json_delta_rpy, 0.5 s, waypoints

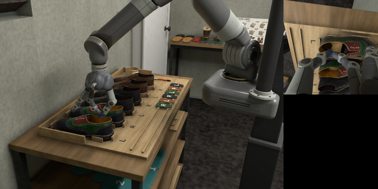R 520 351 139, 0 0 -100, 97 25 0, 3, tips 0 -14 176, 30 113 167, 0 12 178, -30 110 167. Base. Camera -135 1151 641, 46 -80 -39, -86 -50 2

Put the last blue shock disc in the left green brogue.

{"arm": {"position": {"x": 3.4, "y": 2.6, "z": -6.4}, "rotation": {"roll": 0.3, "pitch": -0.4, "yaw": -3.0}, "grip": 0.00, "thumb": {"thumb_x": 0.0, "thumb_y": 2.6, "thumb_z": -0.7}, "index": {"index_x": 0.0, "index_y": 3.5, "index_z": -2.9}, "middle": {"middle_x": 0.0, "middle_y": -4.6, "middle_z": -1.9}}, "base": {"forward": -0.1, "left": 0.0, "turn_left": 0.0}}
